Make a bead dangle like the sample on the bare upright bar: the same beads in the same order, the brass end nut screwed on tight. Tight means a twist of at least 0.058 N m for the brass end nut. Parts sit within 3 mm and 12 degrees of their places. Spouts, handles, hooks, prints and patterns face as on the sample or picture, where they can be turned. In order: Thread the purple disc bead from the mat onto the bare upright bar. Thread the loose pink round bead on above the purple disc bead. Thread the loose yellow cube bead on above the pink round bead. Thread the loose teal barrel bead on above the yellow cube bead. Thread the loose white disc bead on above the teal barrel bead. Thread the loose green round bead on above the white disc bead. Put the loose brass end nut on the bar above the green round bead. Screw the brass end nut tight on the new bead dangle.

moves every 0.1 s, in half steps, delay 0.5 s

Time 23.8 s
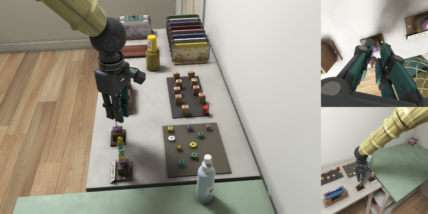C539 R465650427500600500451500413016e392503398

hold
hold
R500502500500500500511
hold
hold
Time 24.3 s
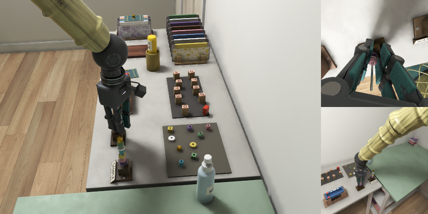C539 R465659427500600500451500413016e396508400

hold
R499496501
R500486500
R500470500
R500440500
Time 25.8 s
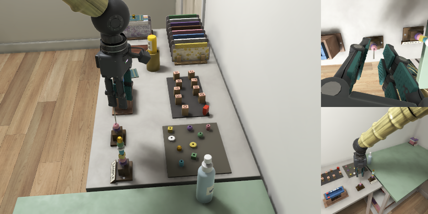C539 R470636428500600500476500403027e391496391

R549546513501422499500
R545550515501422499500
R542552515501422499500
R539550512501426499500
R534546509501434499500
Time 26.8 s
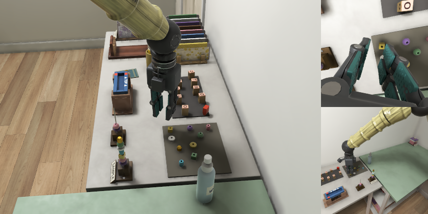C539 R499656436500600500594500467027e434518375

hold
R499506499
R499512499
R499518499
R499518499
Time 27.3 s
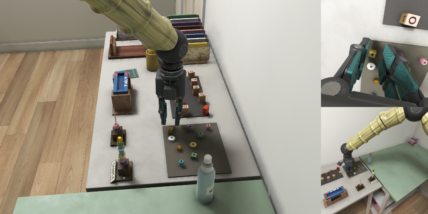C539 R502662437500600499599500490027e439525373

R499520499
R499520501
R499518501
R500512500
R499506499
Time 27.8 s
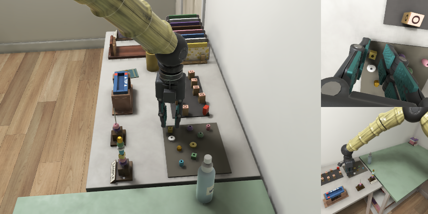C539 R502665437500600499599500490027e440526374

R499504499
hold
hold
R499498501500500500481
hold
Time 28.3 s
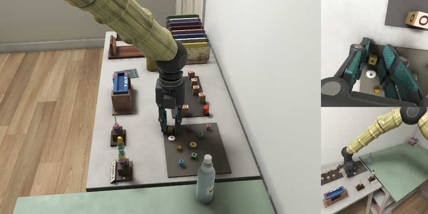C539 R502669437500600500599500490027e441529375

hold
R500500500
hold
R500500500500500500494
hold
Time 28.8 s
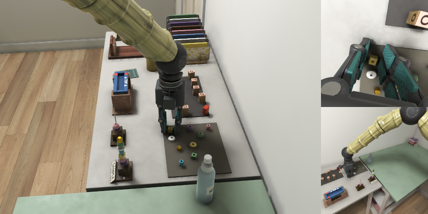C539 R502670437500600500599500490022e441530375

hold
R497488500
R494474500
R484452498
R472436497
R456424495
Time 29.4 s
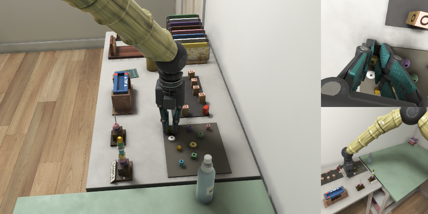C539 R502670437500600500599500490013e441530375

R442422492
R431426489
R424434491
R418440491
R417446489500502503500
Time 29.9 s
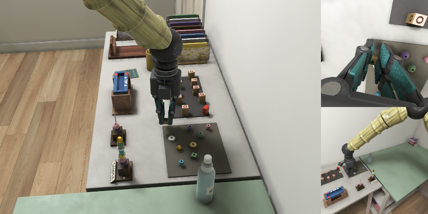C539 R499661437500600500599500490013e438522373

R421456491
R429468491
R449484494
R469498497
R484504498
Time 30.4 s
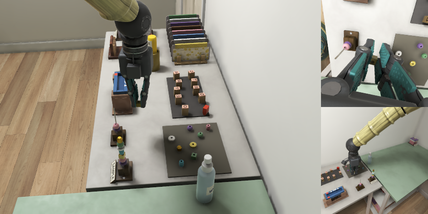C539 R480642434501600500599499489013e423502368

R494502500500500500500
hold
hold
R499506499
R497512497
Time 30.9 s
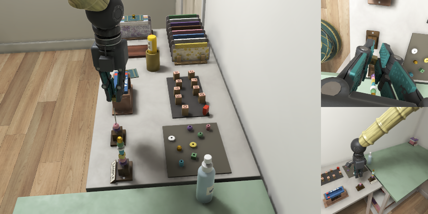C539 R464635432500600500599500488013e413492365

R496516496
R496516496
R497518497
R499518499
R500520500
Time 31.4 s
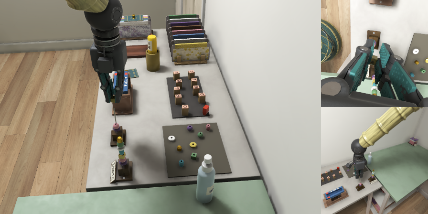C539 R464636432500600500599500488013e413492365

R500522500
R499536501
R497548500
R500552500
R500544500
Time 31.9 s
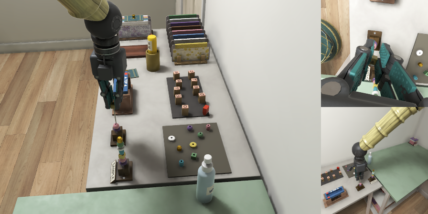C539 R463641431500600500599500488013e414494366

R499528499
R499516499
R499510499
R500508500
hold
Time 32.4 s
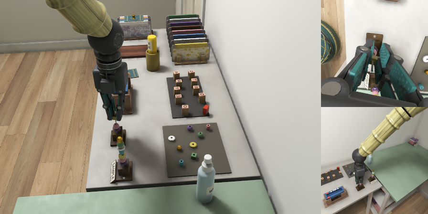C539 R463652431499600500599501488013e418500371

hold
R499502501500500500513
hold
hold
R500500500
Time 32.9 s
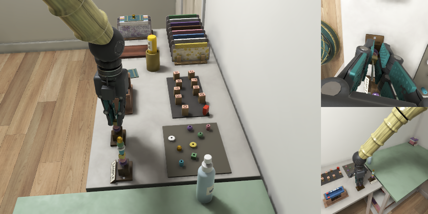C539 R463656431500600500599500488013e420503373

R500492500
R500480500
R500456500
R500430500
R509410494500496500500
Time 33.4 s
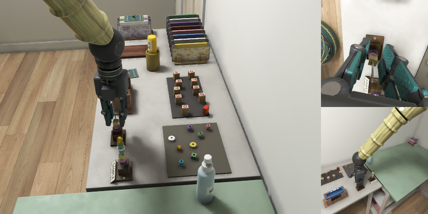C539 R463656431500600500599500488026e420503373

R520402486500490500500
R543422472500486500500
R568458458500482500500
R585498450500480500500
R587532448499480501500
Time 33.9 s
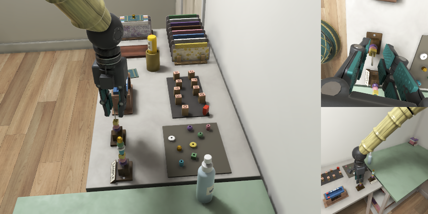C539 R463647431500600500599500488026e417498369

R581550451500480500500
R575560454499480499500
R573566454500480497500
R570570457501480499500
R564572460500482500500
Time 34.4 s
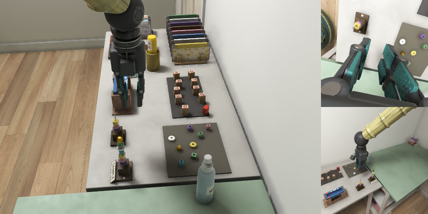C539 R479633421500600500600500504026e421493353

R555570462499484499500
R541558473500486497500
R524540485501492499500
R510522493501496499500
R501508499
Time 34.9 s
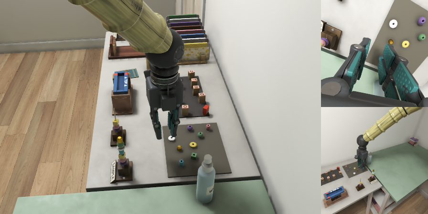C539 R499650408499600500597501523026e439508345

R499500501
hold
hold
hold
R500506500
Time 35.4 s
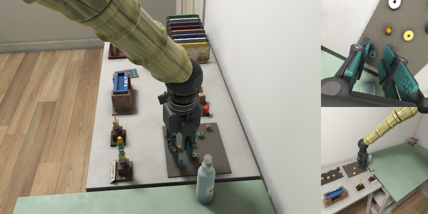C539 R508662403499600500595500531026e449519343

R499512499
R499516499
R499516499
R499518501
R499520501
R499518501
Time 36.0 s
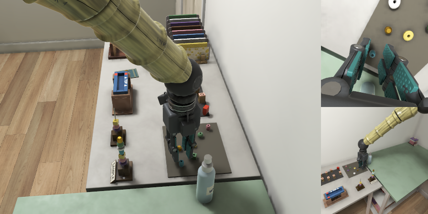C539 R508662403500600500595500531026e449519343

R499512499
R499506499
hold
R499500501
R499500501500500500482
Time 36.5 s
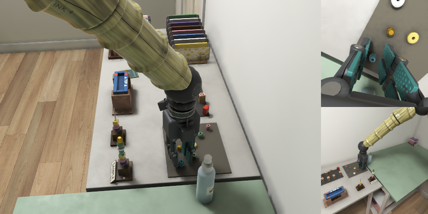C539 R508667403500600500595500531026e450522344

hold
hold
hold
hold
R500498500500500500495
